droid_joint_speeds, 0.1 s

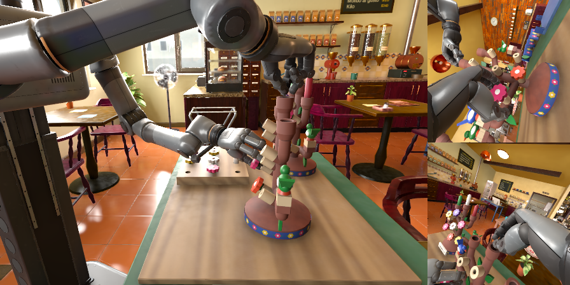R joints 72 18 -34 55 87 -49 -17, 751 94 324, 5 55 -83, 61 64 46, 0, tips 16 39 123, 24 52 125, 6 52 125, -13 40 67. L joints 10 15 -20 88 -21 -8 3, 694 158 124, 83 12 -55, -49 64 -59, 50, tips 17 -13 123, 27 -80 125, 6 -80 125, -13 -40 67. Torso joints 711. Base. Camera 824 -409 369, -41 86 -31, 91 42 -2

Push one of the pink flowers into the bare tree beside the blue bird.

[0.01, -0.01, 0.00, -0.03, 0.00, 0.00, -0.01, 1.00, 0.007, 0.036, -0.015, -0.005, -0.033, -0.014, 0.000, -0.025, -0.015, 0.000, 0.000, 0.000, -0.18, -0.16, 0.07, 0.21, -0.22, -0.04, -0.10, 0.48, 0.000, 0.000, 0.000, 0.000, 0.000, 0.000, 0.000, 0.000, 0.000, 0.000, 0.000, 0.000, 0.000, 0.000, 0.000, 0.00]
